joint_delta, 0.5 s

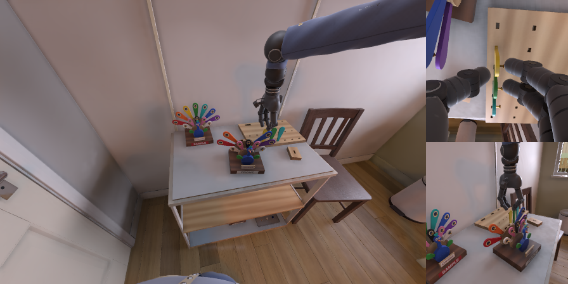R joints 124 27 -122 103 -74 19 141, 788 -175 916, 8 -12 -99, 94 33 3, 16, tips 0 -20 176, 15 19 178, -15 19 178. Torso joints 512. Base. Camera 139 8 1336, 74 12 -66, 15 -99 0

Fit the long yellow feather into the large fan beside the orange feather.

R478499491500514478502494t500504500i500495500m500496500 B500500500
